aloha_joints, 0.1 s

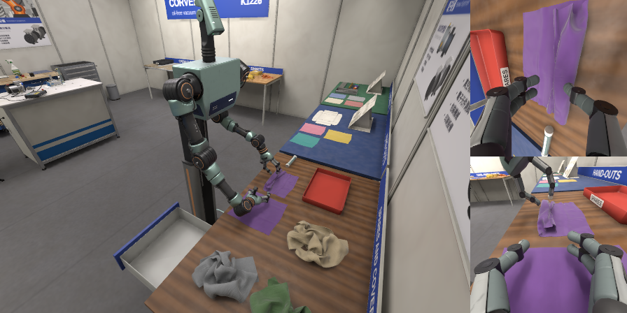R joints 10 -3 36 75 -75 -42, 364 15 850, 0 95 -31, 100 0 0, 60, tips 0 -39 146, 12 37 146, -12 37 146. L joints -32 -4 105 -3 -40 -1, 353 219 871, 56 0 -83, -83 0 -56, 39, tips 0 32 146, 12 -22 146, -12 -26 147. Torso joints 923. Base. Camera 744 -845 1716, -46 70 -55, 84 54 -2
[-0.553, -0.070, 1.838, -0.048, -0.692, -0.025, 0.31, 0.000, 0.032, 0.146, 0.012, -0.022, 0.146, -0.012, -0.026, 0.147, 0.177, -0.050, 0.633, 1.306, -1.317, -0.727, 0.47, 0.000, -0.039, 0.146, 0.012, 0.037, 0.146, -0.012, 0.037, 0.146, 0.923, 0.000, 0.000, 0.000]

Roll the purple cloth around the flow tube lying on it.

[-0.565, -0.069, 1.820, -0.046, -0.619, -0.025, 0.23, 0.000, 0.026, 0.146, 0.012, -0.017, 0.146, -0.012, -0.021, 0.147, 0.177, -0.050, 0.633, 1.306, -1.317, -0.727, 0.48, 0.000, -0.039, 0.146, 0.012, 0.038, 0.146, -0.012, 0.037, 0.146, 0.923, 0.000, 0.000, 0.000]
